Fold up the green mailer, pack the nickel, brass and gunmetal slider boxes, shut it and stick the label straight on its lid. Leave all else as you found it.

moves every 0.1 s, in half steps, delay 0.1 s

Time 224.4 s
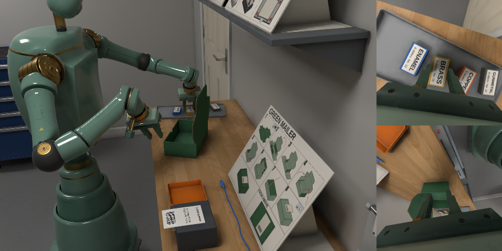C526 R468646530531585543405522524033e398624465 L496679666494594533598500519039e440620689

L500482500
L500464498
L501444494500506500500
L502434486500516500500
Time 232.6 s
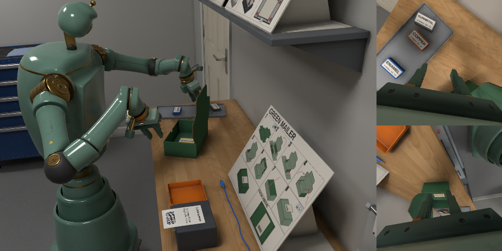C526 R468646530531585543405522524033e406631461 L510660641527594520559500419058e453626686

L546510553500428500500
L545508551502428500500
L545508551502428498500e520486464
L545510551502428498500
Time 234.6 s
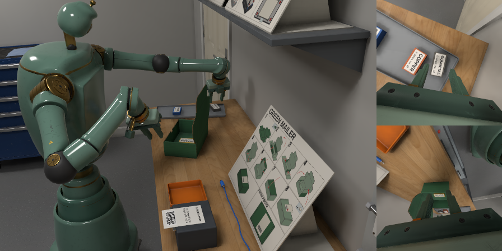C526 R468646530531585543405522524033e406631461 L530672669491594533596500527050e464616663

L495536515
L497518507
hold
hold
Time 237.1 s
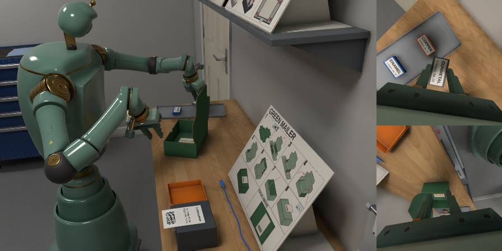C526 R468646530530585543405522524033e406631461 L509659642528594521560500420039e452625687

L472494409500570500500e505530469
L479496392500566500500e515528449
L485498381498562500500e521526431
L483506379498552500500e517528424
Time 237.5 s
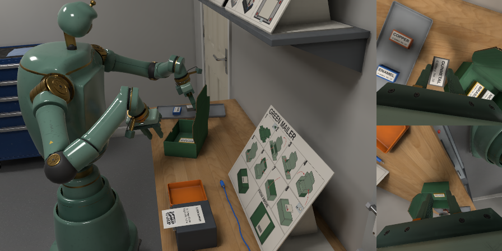C526 R468646530531585543405522524033e406631461 L503658623534594505511501401039e453632680

L480518388498542498500
L481544412500528498500
L484568442500516500500
L491576471498508500500
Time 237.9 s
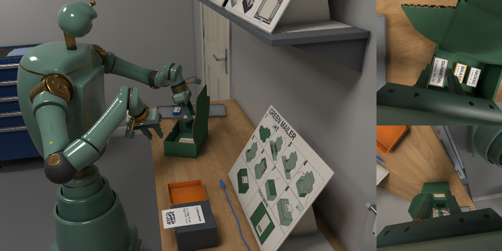C526 R468646530531585543405522524033e406631461 L500663600533594494480501402039e456638665

L496570490
L498550500
L498530502500498498510
L498512502500500498508
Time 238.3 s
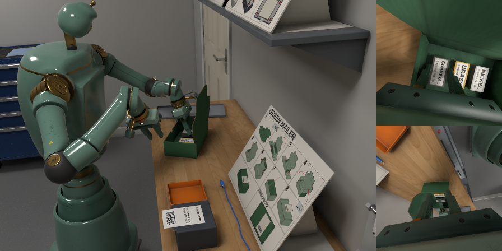C526 R468646530530585543405522524033e406631461 L499677596533594492476500403039e451647662

L498504500500500500500
L500500500
hold
hold
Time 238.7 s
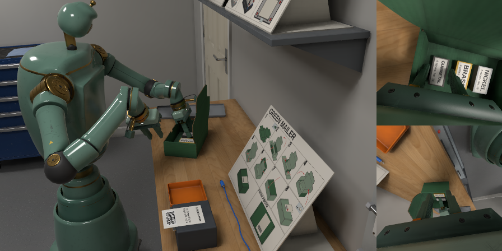C526 R468646530531585543405522524033e406631461 L499679596533594492476500403047e450647662

hold
L496488503
L494476503e504496499
L492458501
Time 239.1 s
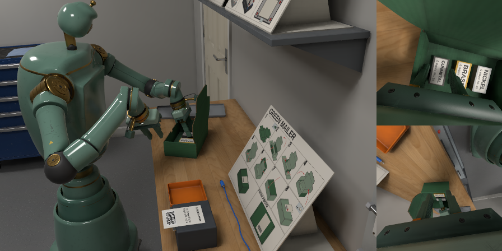C526 R468646530530585543405522524033e406631461 L498676596533594492476500403047e450647662

L490444502
L489436504
L489438504
L492452501
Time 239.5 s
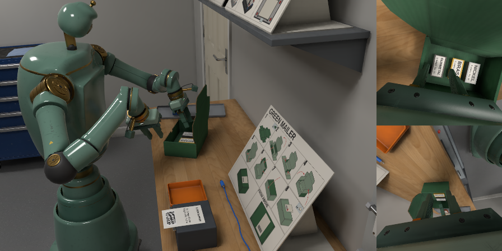C526 R468646530531585543405522524033e406631461 L496664596533594492476500403047e455640664

L494468501
L496484501
hold
hold
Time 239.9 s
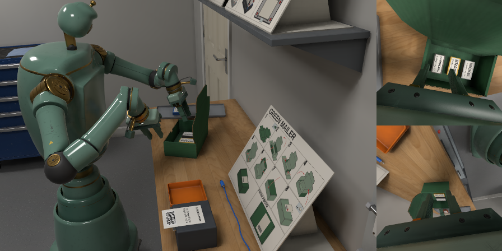C526 R468646530530585543405522524033e406631461 L495659597533594492476500403047e457636664

hold
R500500500 L500500500
R498502502e492496503 Le489502496
Re487492506 Le481500495
Re483490509 L498500500e477494496
Re481488509 Le475490496
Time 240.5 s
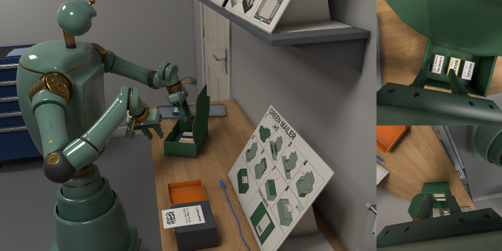C526 R468646531531585543405522524033e404630462 L495659597533594492476500403047e454636663

Re479486510 Le475486496
Re479484510 Le475484496
Re481484509 L498500500e477484498
R498498500e483486509 L498498500e480482499
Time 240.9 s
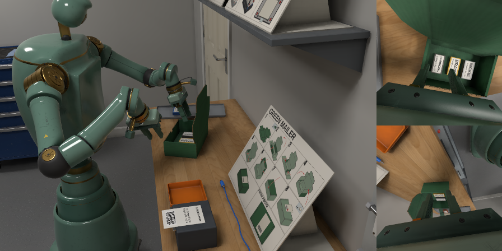C526 R468646530530585543405522523033e401627463 L495660597533594492476500403047e450633663

Re485488509 Le484484499
Re489490506 L500498500e488486500
R498498500 Le492490499
hold
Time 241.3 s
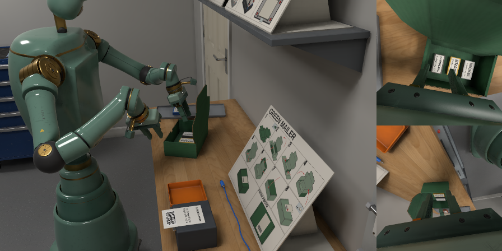C526 R468646530530585543405522523033e398625465 L495660597533594492476500403047e446630662

hold
hold
hold
hold
R500498500
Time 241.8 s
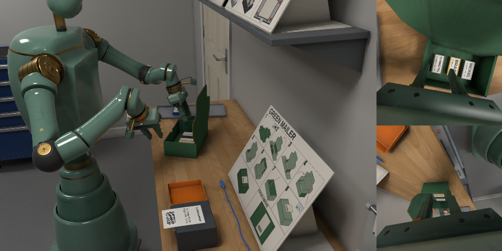C526 R468646530530585543405522524033e398624465 L495660597533594492476500403047e446629662

R504498501 L501498504500498500500 B499501498
R513498504500498500500 L505498505 B497503494
R519498507500494500500 L508498509500496500500 B494505490
R524498508500494500500 L510498512500494500500 B492506486
R528498509500494500500 L515498516500492500500 B491508484
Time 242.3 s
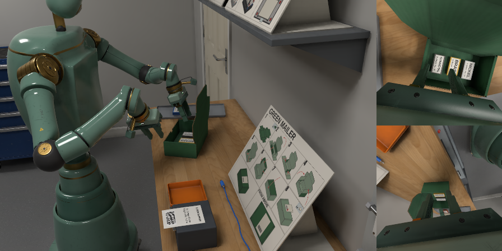C526 R468646531530585543405522523033e397625468 L495660597533594492476500403047e446629662

R532500509500492498500 L517498515500492500500 B490509482
R536500510500492498500 L517500517500492500500 B490509480
R534498510500492500500 L517498517500492498500 B490510480
R534498508500492500500 L517498515500492498500 B490510481
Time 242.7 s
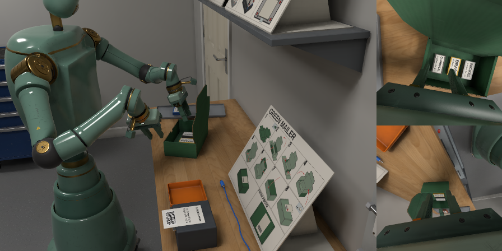C526 R468646531530585543405522523033e393626475 L495659597533594492477500403047e446628663

R532498509500494498500 L515500516500494500500 B490508482
R526498508500494498500 L512500512500494500500 B492507485
R519498503 L507498507 B494506489
R513498504500498500500 L507498507500498500500 B496503493
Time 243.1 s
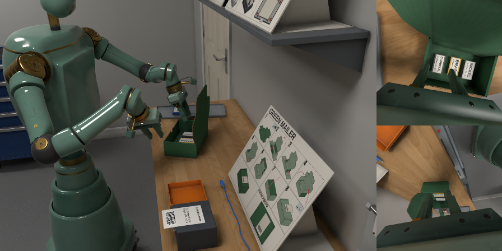C526 R468646531530585543405522523033e391626480 L495659597533594492476500403047e446627664

R505500503 B498501497
hold
R500500498
hold
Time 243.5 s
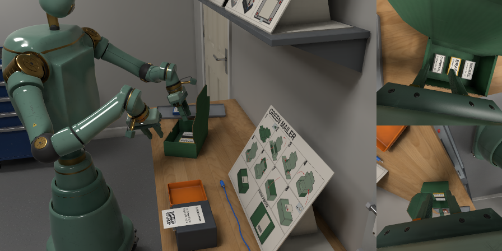C526 R468646531530585543405522523033e390626481 L495659597533594492476500403047e446627664

hold
hold
R507492505504500499500 L501490506497492505500
R514484510510500500500 L505480515493480509496
R527472518516498501500 L511468529491464518500
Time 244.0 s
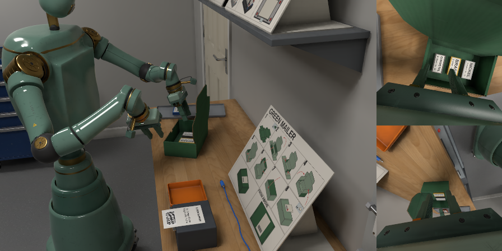C526 R469645531531585544405522523033e390626481 L495659597532594492478499402047e447627664

R537462524523498502500 L513458538486452525496
R544454529527498501500 L515450542483444529500
R546452531529498501500 L516446546483440529497
R546452531529498501500 L516444546483440531500
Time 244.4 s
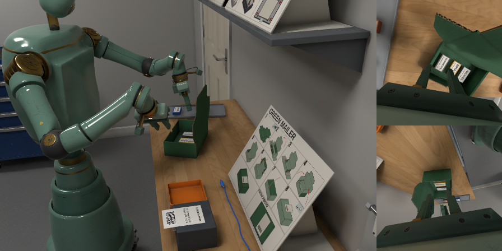C526 R476638536528577557405517525033e397625485 L498650605519598490513488402039e450620667

R546452531529498501500 L518448546483440531497
R546452531529498501500 L525454538483440531500
R546454531529498501500 L531460527483440529500
R548458528529498501500 L543472515483440529500
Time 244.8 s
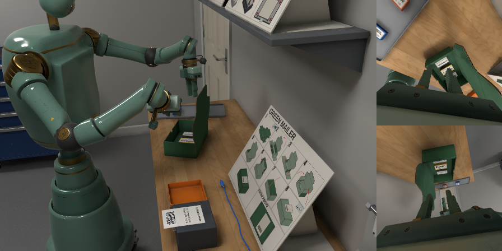C526 R486628542526563573404510526033e407622491 L502639614502598482557484420033e454609673

R549464526529498501500 L552482505483440529500
R553478523529498501500 L555488499482442527500
R554492519526500499500 L552492497484448525500
R543498515518500499500 L540494497489460518500
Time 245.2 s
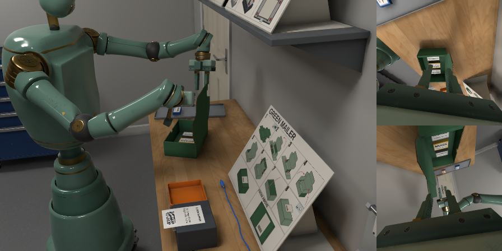C526 R499620548523544587403502524033e418618503 L514635616491593465591494460033e458600667

R528500509512500500500 L526496498492472512500
R511500504
L502498500500496500500
hold
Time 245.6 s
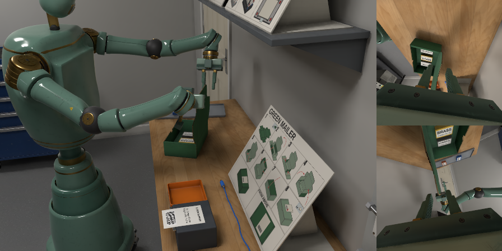C526 R504621550522537590403500524033e421616506 L519634616490590459597500476033e459598664

hold
R502508514500502500497 L498514490500502500500
R505516532500502500494 L497528480500502500494
R510520543500502500500 L496540474500502500500
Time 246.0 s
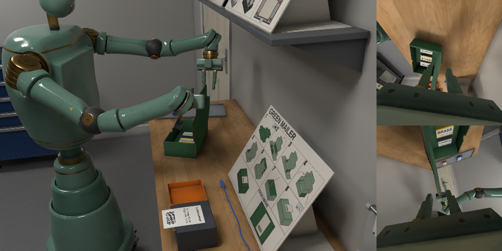C526 R504621551523537590403500525032e421617507 L519635615490591459597500476033e459598663

R510520547500502500497 L496544476500502498491
R509516541 L495536481
R505510528 L496524487
R502504514 L497512494500500500500
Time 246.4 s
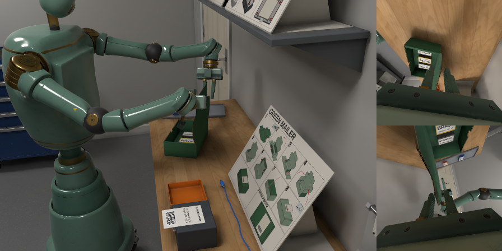C526 R507626560524537590403500526024e422619512 L518644610489591459597500475024e458603660

R499502504
hold
R498498500500500500476 L498498500500500500476
hold
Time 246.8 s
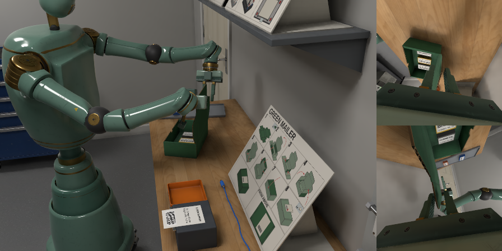C526 R507626562524537590403500526024e423619513 L518645609489591459597500475024e458603659

hold
hold
hold
hold
R496500501496500489500
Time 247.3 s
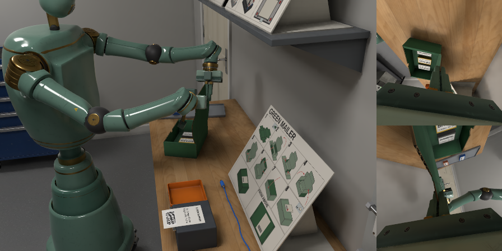C526 R507626562524537590403500526002e422619513 L518645609489591459597500474002e458603659

R492500503494500475500
R487502504490498463500
R485502505488498455500
R485504507487498447500
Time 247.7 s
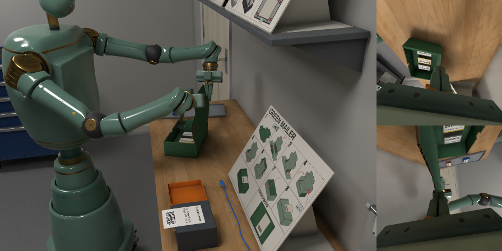C526 R505626563532537587406521526002e417627511 L518645609489591459597500474002e458603659

R485506507486498444500
R483508507485498440500
R483510507485496436500e456556528
R485512509485496436500
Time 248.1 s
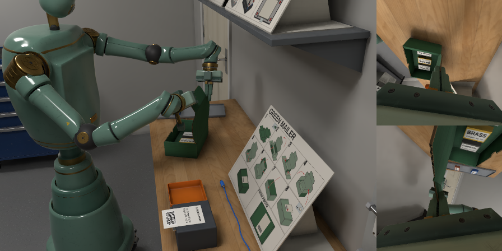C526 R503627563545532583420556522002e410635512 L518645609490591459597499474002e458604660

R487514508485496436500
R489514508485496436500
R491514508485498436500
R493516507487498437500
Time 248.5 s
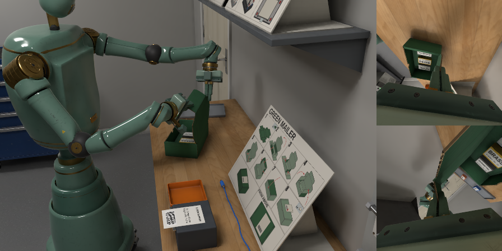C526 R500631564558516580460591510002e399648521 L518645609490591459597499474002e458604660

R495516507485496438500
R497514505485498440500
R499514504488498443500
R501510504489498451500
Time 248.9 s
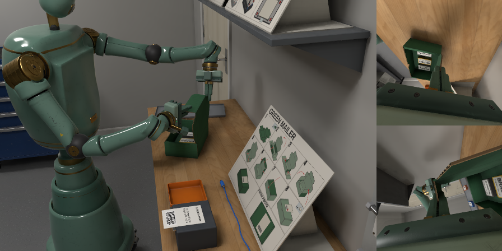C526 R499635564561499579504600499002e395651529 L518645609490591460597499474002e458603659

R501508506491498461500
R499502506496498476500
R499498504
hold
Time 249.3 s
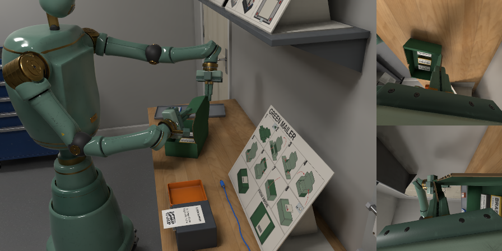C526 R499637564560490580526596493002e396651532 L518645609490591460597499474002e458603659

R499498504
R499498504500498500522
R496496501500498502500
R491496497503498506523
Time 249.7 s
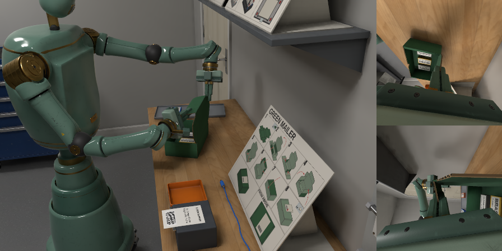C526 R499636564559491580525596492025e396651532 L518645609490591460597500474002e458603659

R485500486503498508500
R479502473501500508500
R470502456502502514500
R464500447502504522504
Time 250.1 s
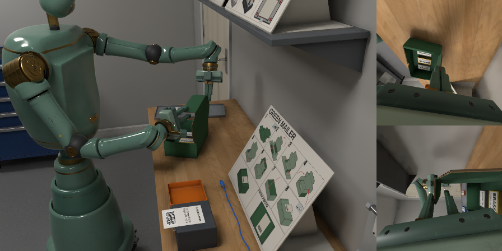C526 R495636558560494579518598494026e392653527 L518645609490591459597500474002e458603659

R469500451500510536500e463508454
R479496459498516549500e473500450
R488494468496520558500e490488443
R493494471495522562500e507476438
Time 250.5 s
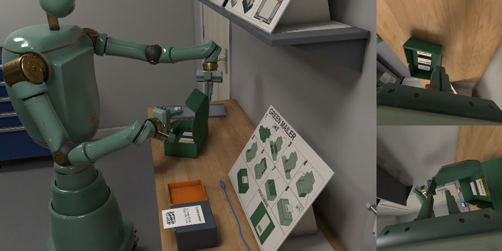C526 R490636549567516572484598493030e386653516 L518645609489591459597500475002e458603659

R495494472495524564500e522466437
R495494472495524566503e536456439
R495494472495522566500
R498494474495522564500
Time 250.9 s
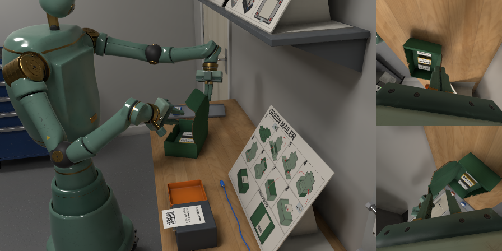C526 R490634544565546561444583497033e390647506 L518645609489591459597500475002e458603659

R506496477495524564500
R515496481495524564500
R526496485495524564500e583416498
R530496489495524564500
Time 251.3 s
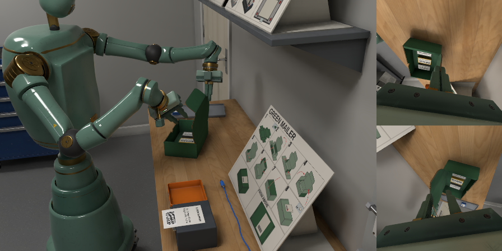C526 R492634540546574549413549508033e404631497 L518645609489591459597500475002e458603659

R533496490494524560500
R531496491495522554500
R521496494497516541500
R511496496497510527500
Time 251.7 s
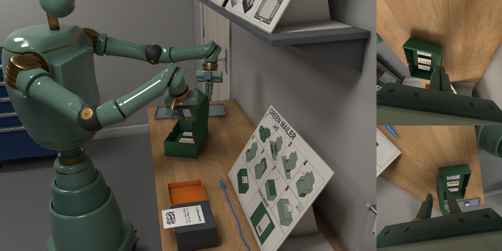C526 R499633538515590542403506523033e424609504 L518645609489591459597500474002e458603659

R506498497498506513500
hold
hold
hold
R502514510
